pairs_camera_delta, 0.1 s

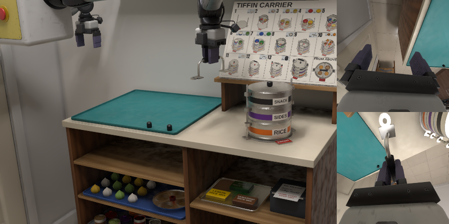R 143 -178 1545, 5 95 30, 62 20 -76, 15. L -354 -303 2043, 6 95 29, 80 13 -58, 94. Base. Camera 532, -5 -95 -29

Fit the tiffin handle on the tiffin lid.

R: position x=+42 y=-6 z=-33 rotation rx=+0.0 ry=+5.1 rz=+1.5 grip=-14 | L: position x=+0 y=-1 z=+0 | base forward=+0 left=+0 turn_left=+0.0
